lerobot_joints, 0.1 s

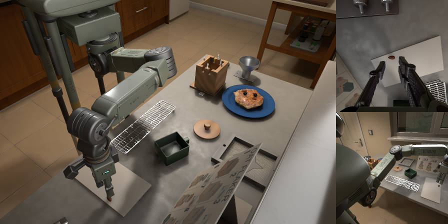R joints -8 110 88 81 70 95 27, 696 -321 77, 0 0 -100, -98 18 0, 34. Torso joints 591. Base. Camera 1089 -464 711, -53 52 -67, 69 72 1
{"j1.pos": -8.3, "j2.pos": 110.0, "j3.pos": 88.5, "j4.pos": 81.2, "j5.pos": 70.2, "j6.pos": 94.5, "j7.pos": 26.6, "grip.pos": 28, "t1.pos": 590.8, "forward.pos": 0.0, "left.pos": 0.0, "turn_left.pos": 0.0}

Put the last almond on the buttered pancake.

{"j1.pos": -8.4, "j2.pos": 109.6, "j3.pos": 88.7, "j4.pos": 81.7, "j5.pos": 70.7, "j6.pos": 93.8, "j7.pos": 26.4, "grip.pos": 28, "t1.pos": 590.8, "forward.pos": 0.0, "left.pos": 0.0, "turn_left.pos": 0.0}
